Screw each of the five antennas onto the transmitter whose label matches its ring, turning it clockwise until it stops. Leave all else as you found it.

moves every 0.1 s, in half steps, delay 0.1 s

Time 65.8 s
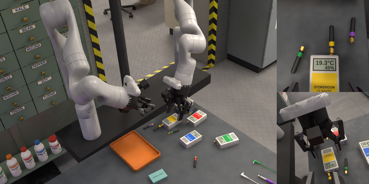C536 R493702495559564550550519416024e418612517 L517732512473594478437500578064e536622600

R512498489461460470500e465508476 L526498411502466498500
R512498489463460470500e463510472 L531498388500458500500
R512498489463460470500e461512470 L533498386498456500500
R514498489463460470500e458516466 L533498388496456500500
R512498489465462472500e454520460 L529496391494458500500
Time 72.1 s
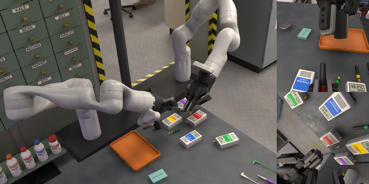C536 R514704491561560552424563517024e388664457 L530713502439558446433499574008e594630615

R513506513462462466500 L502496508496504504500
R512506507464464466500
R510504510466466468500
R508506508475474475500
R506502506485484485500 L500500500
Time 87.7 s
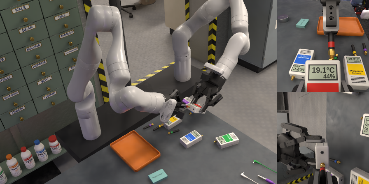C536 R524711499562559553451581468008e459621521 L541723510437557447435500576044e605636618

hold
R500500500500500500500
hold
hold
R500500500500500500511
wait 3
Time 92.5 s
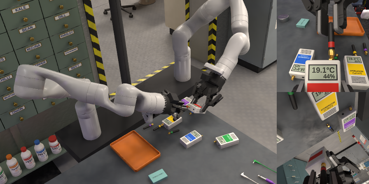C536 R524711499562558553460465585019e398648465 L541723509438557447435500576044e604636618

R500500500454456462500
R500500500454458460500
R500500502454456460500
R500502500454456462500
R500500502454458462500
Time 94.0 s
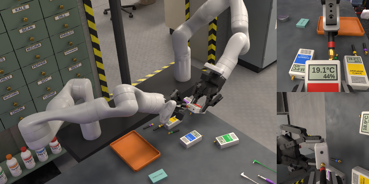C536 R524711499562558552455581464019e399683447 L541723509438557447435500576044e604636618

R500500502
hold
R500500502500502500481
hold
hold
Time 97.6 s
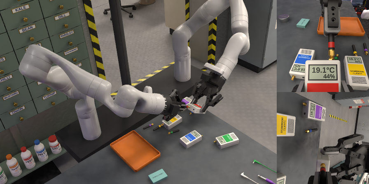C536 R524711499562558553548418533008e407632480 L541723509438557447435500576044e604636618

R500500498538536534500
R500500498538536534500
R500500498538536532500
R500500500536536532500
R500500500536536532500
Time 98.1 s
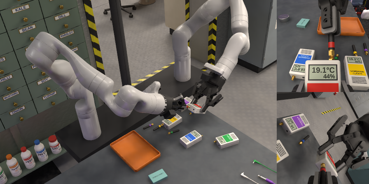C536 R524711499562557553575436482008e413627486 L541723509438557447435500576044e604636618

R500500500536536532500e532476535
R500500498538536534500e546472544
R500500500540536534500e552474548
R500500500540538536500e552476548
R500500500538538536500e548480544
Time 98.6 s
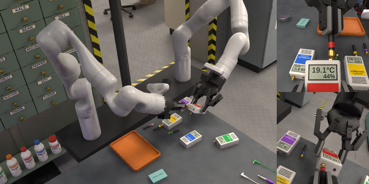C536 R524711499562557553575477437008e424620497 L541723509438558447435500576044e604636618

R500500500536536534500e544486540
R500500500536534532500e542490534
R500500500538534532500e541494530
R500500498535534530500e539496528
R500500498535534530500e537496528
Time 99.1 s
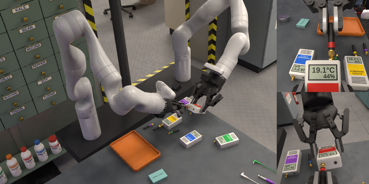C536 R524711499562558553548526416008e436618507 L541723509438557447435500576044e604636618

R500500500536534532500e537498526
R500500500536534532500e537500526
R500500500535534530500e537502524
R500500498535534530500e537504522
R500500498535532530500e539504522
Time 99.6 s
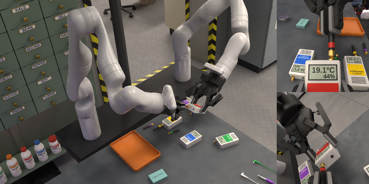C536 R524711499562558553507563423008e446618513 L541723509437557447435500576044e604636618

R500500500533532528500e539506522
R500500500533534528500e539508522
R500500500535534530500e541510522
R500500498535532530500e539510518 L500500500500500500500
R500500500533530528500e523508511
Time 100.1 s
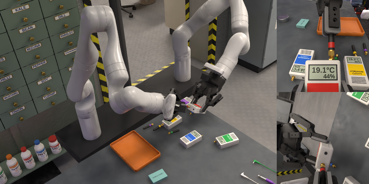C536 R524711499562558553468580449008e455620518 L541723509437557447435500576044e604636618

R500500500527526523500e510502506
hold
hold
R498500498500500500500 L500500500
hold
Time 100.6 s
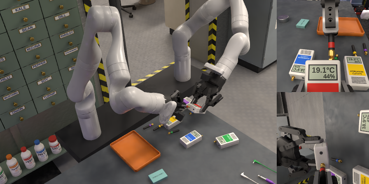C536 R524711499562558553448581472008e459621520 L541723509437557447435500576044e605636618

R500500500500500500511
R500500500
hold
hold
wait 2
R500500500496496496500
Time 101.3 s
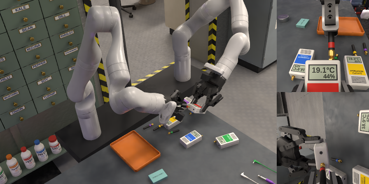C536 R524711499562558553448581472019e459621520 L541723509437557447435500576044e604636618

R500500500481484485500
R500500500471474475500
R500500500467468472500e473492485
R500502500465466472500e459490478
R500498500465466470500e457490478
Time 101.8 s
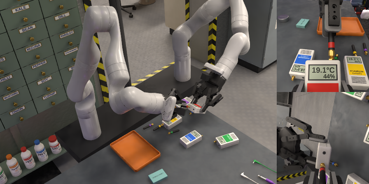C536 R524711499562558553469580449019e455620518 L541723509437557447435500576044e604636618

R500498500465468470500e457490480
R498500498465468470500e459492480
R498500500465466470500e461494480
R500498500465468470500e461496480
R500498500465468470500e461498480
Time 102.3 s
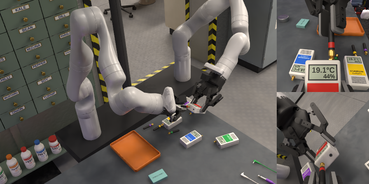C536 R524711499562558553516557419019e442618511 L541723509437557447435500576044e604636618

R498500500463466470500e461500478
R500500498463466470500e461502476
R500500500463466470500e461504474
R500500500463466470500e461504472
R500500500463466470500e461508470
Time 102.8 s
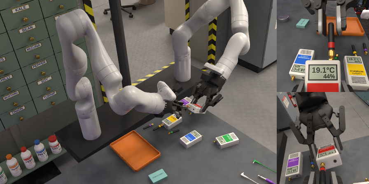C536 R524711499562558553556515418019e431618504 L541723509437557447435500576044e605636618

R500500500462464468500e458510466
R498500500462464466500e454514462
R498500500460462466500e452518458
R498500500460462466500e450522454
R500500500460464466500e450528452
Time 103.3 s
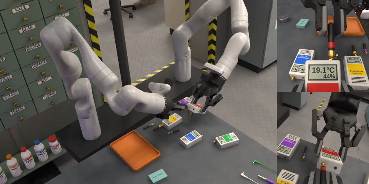C536 R524711499561558553578466447019e419623493 L541723509437557447435500576044e605636618

R500500500462464466500e450532450 L500500500
R500498500462464468500e456534452
R500498498460464468500e466528466
R500500500460464466500
R500500500462464468500
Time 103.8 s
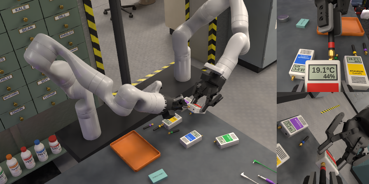C536 R524711499562559552571430495019e408630482 L541723509437557447435500576044e605636618

R500500500462464468500
R502500500460462466500
R500502502460462466500
R500500500460462464500
R500500500458460464500
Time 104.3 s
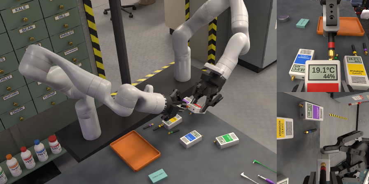C536 R524711499562558553542419541019e404635476 L541723509437557447435500576044e605636618

R500500500456460464500
R500498502456458462500
R500500500456458462500
R500500498454458462500
R500500500454458462500e484544467
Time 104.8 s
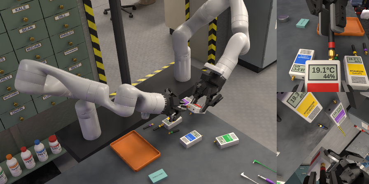C536 R524711499562558553484444581019e399645467 L541723509437557447435500576044e605636618

R500502500456458462500e486546467
R500502500456456462500e491542470
R500500502454456462500e493542472
R500500500454458462500
R500500502456458462500
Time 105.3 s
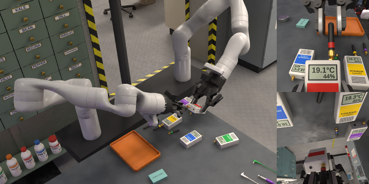C536 R524711499562558553437496578019e396658459 L541723509437557447435500576044e605636618

R500500500456458462500
R500500500454456462500
R500500502454458462500
R502500500456460462500
R500500502458460464500
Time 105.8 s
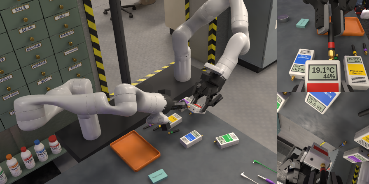C536 R524711499562558552422551537019e396671452 L541723509437557447435500576044e604636618

R500500500458460466500
R500498500458460466500
R500500500458462466500
R500500500460462466500
R500500502465466470500
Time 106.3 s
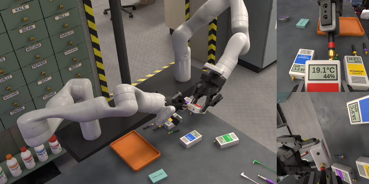C536 R524711499562558553441579482019e399683447 L541723509437557447435500576044e604636618

R502500500471474477500
R502500502485486489500
R500500500496496496500
hold
R500500500500500500481
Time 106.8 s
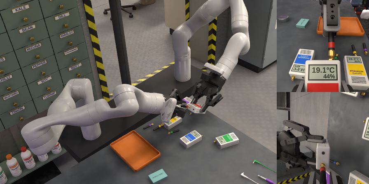C536 R524711499562558553458581459019e400687446 L541723509437557447435500576044e605636618

hold
hold
hold
hold
hold
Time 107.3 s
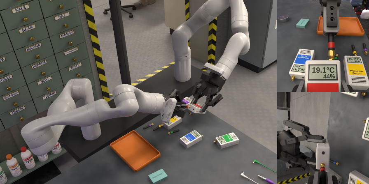C536 R524711499562558553458581460008e400687446 L541723509437557447435500576044e605636618

R500500500504504504500
R500500500517516515500
R500500500529528525500
R500500500536534532500e487450519
R500500500540538534500e487444521
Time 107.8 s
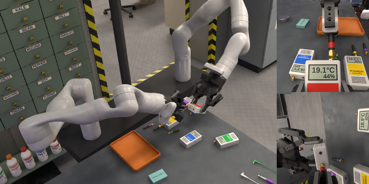C536 R524711499562558553443580480008e399683447 L541723509437557447435500576044e605636618

R500498500542540536500
R498500500542540536500
R500500500542540536500
R500500500542540538500
R500500500544542538500
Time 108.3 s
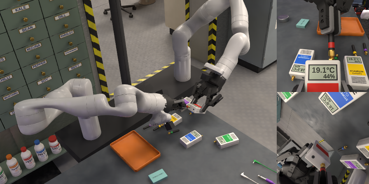C536 R524711499562558553421546541008e396667454 L541723509437557447435500576044e605636618

R500500500544544538500
R500500500544542540500
R500498500544542540500
R500500500544544538500
R500500500544544538500
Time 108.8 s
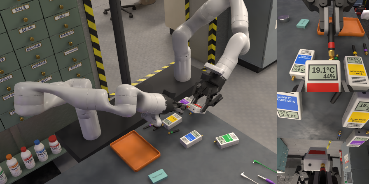C536 R524711499562558553440491580008e397654461 L541723509437557447435500576044e605636618

R500500500544542540500
R500500500544542540500
R500500500544544538500
R500500500544544538500
R500500500544542538500
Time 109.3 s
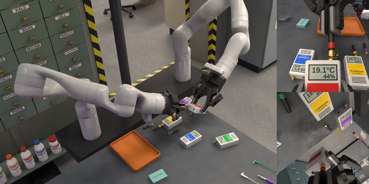C536 R524711499562558553489440579008e400643469 L541723509437557447435500576044e605636618

R500500500544542538500
R500500498542540538500
R500500500540540536500
R500500500540540536500
R500500498540538536500e517476523
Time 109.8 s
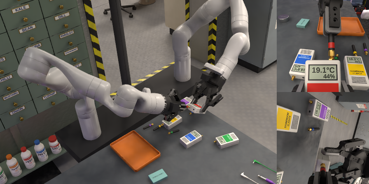C536 R524711499562558553540419542008e405634477 L541723509437557447435500576044e604636618

R502500498540538536500
R500500500540538534500
R500500500538538534500
R500500498538536534500
R500500500540538536500e530472535
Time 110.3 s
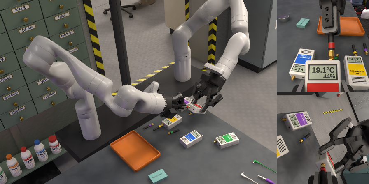C536 R524711499562558553572431491008e410629483 L541723509438557447435500576044e604636618

R500502500542542538500e547462552
R500500500544542540500e557460561
R500500498544542538500e559468557
R500500500540540536500e552474550
R500500500538538536500e548480544
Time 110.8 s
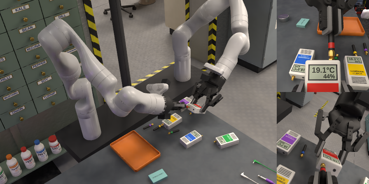C536 R524711499562557553575475439008e424620497 L541723509438558447435500576044e604636618

R500500500538536534500e546486540
R500502498538536532500e544490534
R500500498536534532500e542492532
R500500498536534532500e539494530
R500500500536534532500e537496526
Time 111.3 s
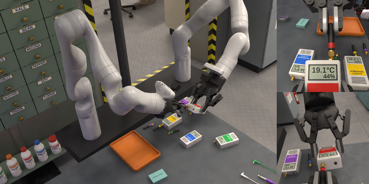C536 R524711499562558553550523416008e436618507 L541723509438557447435500576044e604636618

R500502500536534532500e537498526
R500500500536534532500e539500526
R500500500535534530500e539502524
R500500498535534530500e537504522
R500502498535534530500e539506520
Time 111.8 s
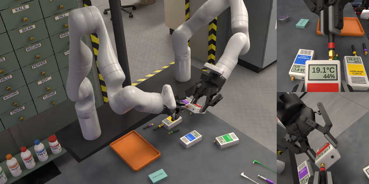C536 R524711499562558553509562422008e446618514 L541723509437557447436500576044e604636618

R500502498535532530500e539506520
R500500500535532530500e539508522
R500500500535534530500e541510524
R500500500535534530500e543512524
R500500500533532528500e535510516
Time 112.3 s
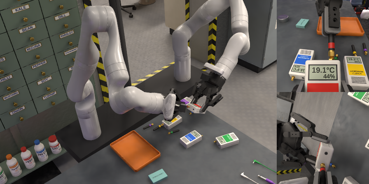C536 R524711499562558553466580452008e457620520 L541723509437557447436500576044e604636618

R500500500531530527500e518506509
R500500500523522519500
R500500498510510510500
R498500498502502502500
hold
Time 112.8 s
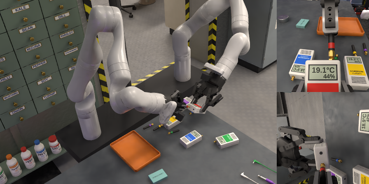C536 R524711499562558553448581472008e460621521 L541723509437557447435500576044e605636618

R498500500500500500511
hold
hold
hold
hold
hold
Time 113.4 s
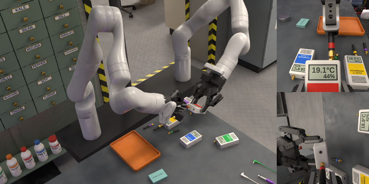C536 R524711499562558553448581472019e460621521 L541723509437557447435500576044e605636618

R502500500
R502500500492492492500
R500500500477480481500
R498500500469470473500e482494493
R500500500465466470500e467490484
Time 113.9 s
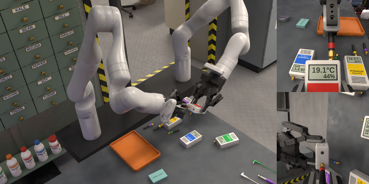C536 R524711499562558553463581454019e458621520 L541723509437557447435500576044e605636618

R500500500465468470500e459488480
R500498500465468472500e457488480
R500500500465466472500e459490480
R500500500465466470500e461494478
R498500498465468470500e459494480
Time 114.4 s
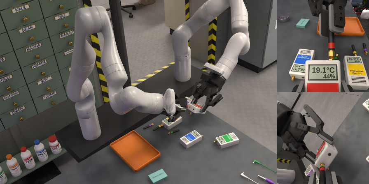C536 R524711499562558553506564423019e447618513 L541723509437557447435500576044e605636618

R500498498465468470500e459494480
R500500500463466470500e461496480
R500500500463466470500e461498478
R498498500465466470500e461500476
R498500500465466470500e461502474
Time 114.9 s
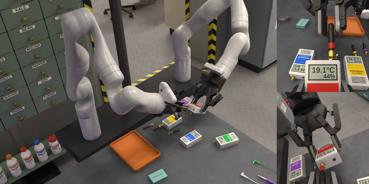C536 R524711499562558553547526416019e436618507 L541723509437557447435500576044e605636618

R500500500462466468500e461504474
R500500500462466468500e461506472
R500500500462464468500e458510468
R500500500460464468500e454512464
R500500498460464466500e452516462
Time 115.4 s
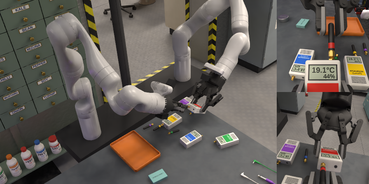C536 R524711499562559553575478437019e425620498 L541723509437557447435500576044e605636618

R500500500460464466500e452520458
R500500500462464468500e452524454
R498500500462464468500e452530452
R500500498462466468500e458530456
R500498500462466468500
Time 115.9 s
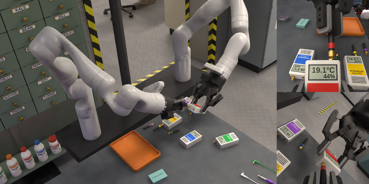C536 R524711499562558552575437481019e412627486 L541723509437557447435500576044e605636618

R500498502464464468500
R498500500464464468500
R500502498462466468500
R500500502460464468500
R500500500460462468500
